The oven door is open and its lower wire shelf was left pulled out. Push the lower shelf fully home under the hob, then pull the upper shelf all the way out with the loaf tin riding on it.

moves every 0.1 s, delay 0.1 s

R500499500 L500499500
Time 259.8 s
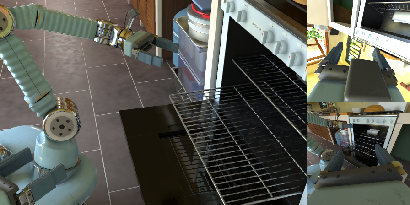C535 R447617369560507580580484442094e347588361 L509619480587511452548502588094e388590477

L500502503501500499500
L500507507503500498500
R499498501 L502515513506500496500
L503523517510501495500
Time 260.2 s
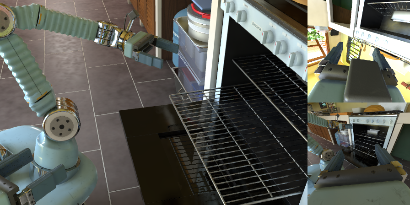C535 R447617369560507580580484442094e347588361 L510622483588511453548496588094e389590479

L505533521513501493500
L506540523515501491500
L507546523516500491500
L506547521517500491500e546494520
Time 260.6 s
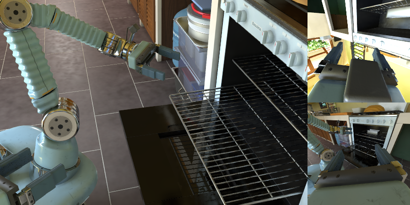C535 R447617369560507580580484442094e347588361 L512638492588510454547474584094e401588489

L505548518518501490500
L505549516518501490500
L505549513517501490500
L505549511517501491462
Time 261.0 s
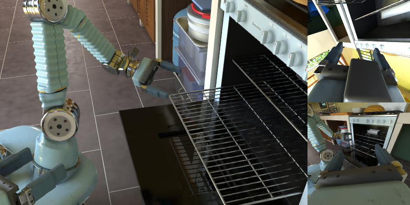C535 R447617369560507580580484442094e347588361 L514659498589509455543448574094e426587497

L504550509518500491500
L503549507517500490500
L503548505517501490500
L503547504517501490500
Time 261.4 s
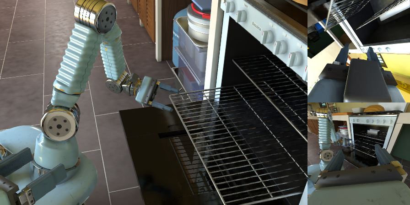C535 R447617369560507580580484442094e347588361 L516679502590508457535426558056e462599500

L502545502517501490500e554548515
L502543500517501490500e537545521
L502539499517501490500e524540524
L503535499517501491500e516535523
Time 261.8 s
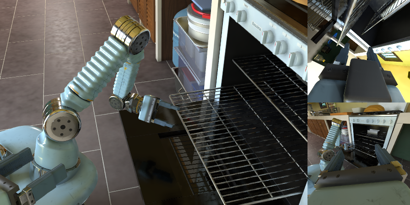C535 R447617369560507580580484442094e347588361 L517698502590506457524410537056e480618508

L503532498517501491500e511532520
L504527496517501490500e508527517
L506520495517500490500e505521513
L508514495517500491500e502514510
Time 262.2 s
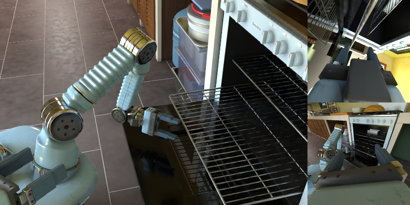C535 R447617369560507580580484442094e347588361 L519710501591504458511402514056e484630516

L510508494514501493500e499507507
L513504493510501495500e496501505
L517500491506500497500e498498500
L521498489e502496495
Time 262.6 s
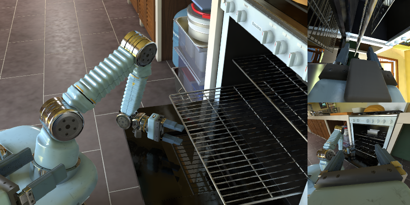C535 R447617369560507580580484442094e347588361 L525713498591504458503400499056e483631518

L522498489
L520498490
L513498493
L505498497
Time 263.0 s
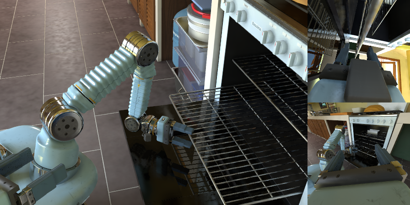C535 R447617369560507580580484442094e347588361 L533712494591504458503400498056e485630515

L501498500500500500500
hold
L499498500
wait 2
L499497500
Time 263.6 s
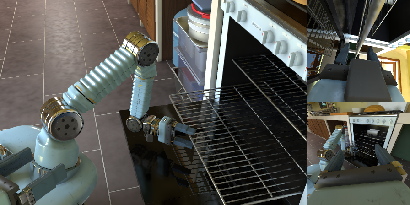C535 R447617369560507580580484442094e347588361 L533712494591504458503400498056e485630515

L498497500
hold
hold
L500498500500500500460
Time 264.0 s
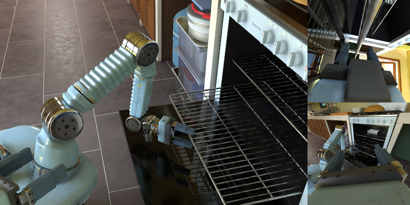C535 R447617369560507580580484442094e347588361 L533712494591504458503400498056e485630515

L499498500500500500460
L499498500500500500460
L499499500500500500460
L501499500
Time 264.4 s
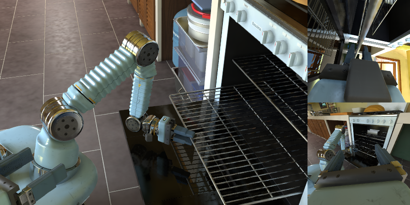C535 R447617369560507580580484442094e347588361 L533712494591504458504400498012e485630515

L508498502
L518496505
L533497508501500500500
L545497511
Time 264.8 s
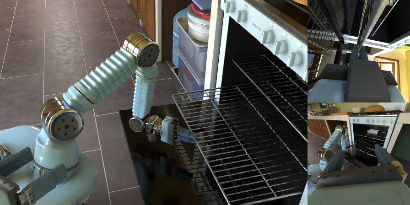C535 R447617369560507580580484442094e347588361 L539713496591502458502400500008e486631514

L553497513
L555497514
L555497515
L556497515
